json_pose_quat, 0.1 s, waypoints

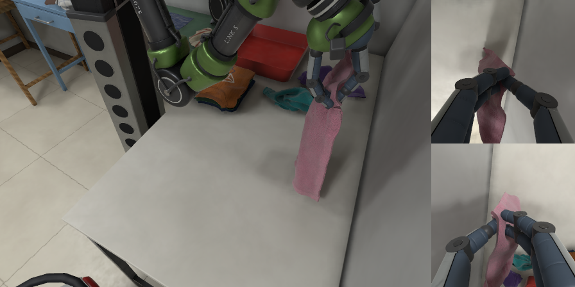R 516 -347 373, 24 -11 -96, -97 1 -24, 0, tips 0 -9 146, 12 5 148, -12 5 148. L 568 -144 375, 26 -6 -96, 94 -21 26, 0, tips 0 6 146, 12 0 147, -12 -6 148. Base. Camera 398 -743 659, -15 64 -76, 97 23 0
{"right": {"position": [0.516, -0.347, 0.373], "rotation": [0.046, -0.692, 0.709, -0.124], "gripper": 0.000, "thumb": [0.000, -0.009, 0.146], "index": [0.012, 0.005, 0.148], "middle": [-0.012, 0.005, 0.148]}, "left": {"position": [0.568, -0.144, 0.375], "rotation": [0.105, 0.772, 0.622, 0.082], "gripper": 0.000, "thumb": [0.000, 0.006, 0.146], "index": [0.012, 0.000, 0.147], "middle": [-0.012, -0.006, 0.148]}, "base": [0.000, 0.000, 0.000]}

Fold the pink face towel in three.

{"right": {"position": [0.516, -0.347, 0.374], "thumb": [0.000, 0.005, 0.140], "index": [0.012, -0.006, 0.143], "middle": [-0.012, -0.006, 0.143]}, "left": {"position": [0.567, -0.144, 0.375], "rotation": [0.105, 0.772, 0.622, 0.080], "thumb": [0.000, -0.008, 0.140], "index": [0.012, 0.008, 0.142], "middle": [-0.012, 0.006, 0.142]}}
